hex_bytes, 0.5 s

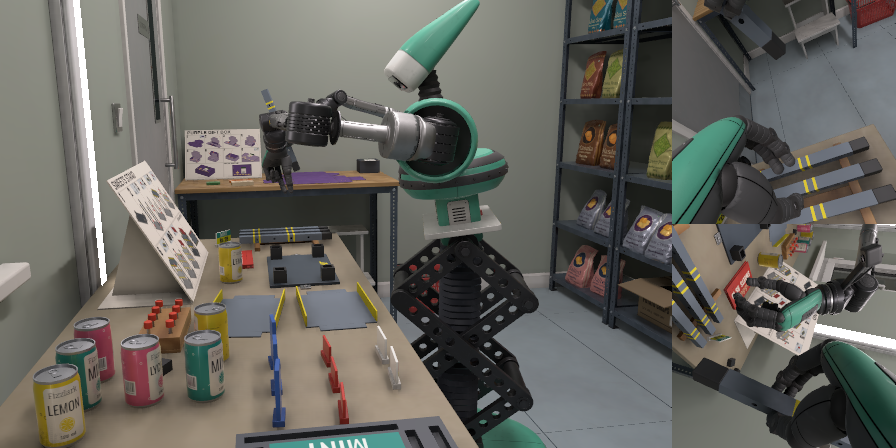R -155 120 1888, -81 58 7, -7 3 -100, 15, tips 15 32 124, 23 61 125, 7 62 125, -10 43 56, -22 42 51. L -142 244 1720, 23 97 -3, 30 -10 -95, 28, tips 15 -25 124, 23 -68 125, 6 -68 126, -10 -40 66, -22 -39 60. Base. Camera 1229, 0 20 98, 100 2 0

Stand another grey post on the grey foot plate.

4DB6048DF8444BA87EFFA8008008008008008008008008008008008008008008008A64FDBA989E9179EEB4A800800800800800800800800800800800800800800800800800800
